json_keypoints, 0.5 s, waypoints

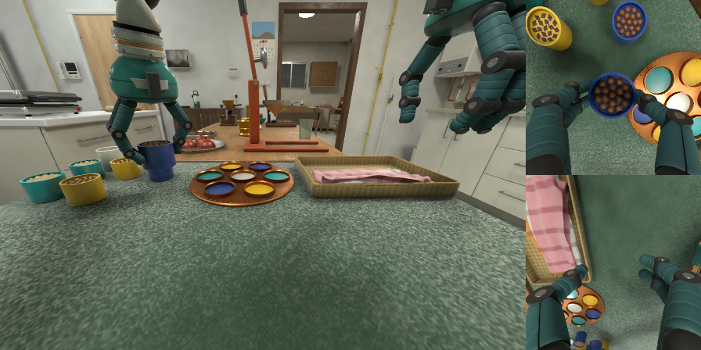R 424 -217 168, 0 0 -100, -100 0 0, 71, tips 0 -45 145, 12 44 146, -12 44 147. L 518 197 100, 16 15 -97, 70 -72 1, 50, tips 0 34 145, 12 -35 147, -12 -33 147. Base. Head 0 22. Camera 190 0 181, 93 0 -38, 0 -100 0
{"right": {"points": [423.4, -216.8, 288.0, 469.6, -217.1, 168.2, 378.3, -217.6, 167.8], "thumb": [0.0, -44.8, 145.4], "index": [11.5, 43.6, 146.4], "middle": [-11.5, 43.7, 146.5]}, "left": {"points": [498.1, 178.9, 216.8, 542.3, 171.7, 100.1, 493.2, 222.2, 99.6], "thumb": [0.0, 33.7, 145.3], "index": [11.5, -34.5, 146.8], "middle": [-11.5, -33.1, 146.6]}, "base": [0.0, 0.0, 0.000], "head": [-0.002, 0.385]}

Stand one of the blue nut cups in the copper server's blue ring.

{"right": {"points": [423.4, -216.7, 287.9, 469.8, -216.9, 168.1, 378.0, -217.4, 167.7], "thumb": [0.0, -45.1, 145.4], "index": [11.5, 43.9, 146.4], "middle": [-11.5, 44.0, 146.5]}, "left": {"points": [504.4, 79.4, 206.9, 543.3, 77.6, 90.1, 504.8, 117.2, 89.7], "thumb": [0.0, 21.8, 142.6], "index": [11.5, -26.0, 145.3], "middle": [-11.5, -22.8, 144.6]}, "base": [0.0, -0.1, 0.000], "head": [0.000, 0.383]}
